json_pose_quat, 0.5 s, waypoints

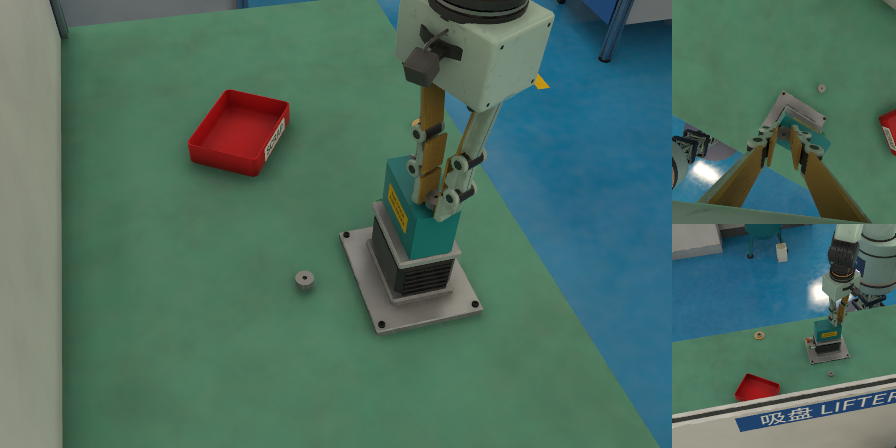R 515 422 200, 0 0 -100, 99 16 0, 24. Base. Camera 102 818 732, 58 -36 -73, -50 -87 3
{"arm": {"position": [0.515, 0.422, 0.200], "rotation": [0.001, 0.650, 0.760, 0.000], "gripper": 0.024}, "base": [0.000, 0.000, 0.000]}

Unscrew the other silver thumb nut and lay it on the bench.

{"arm": {"position": [0.515, 0.423, 0.200], "rotation": [0.000, 0.292, 0.956, -0.001], "gripper": 0.000}}
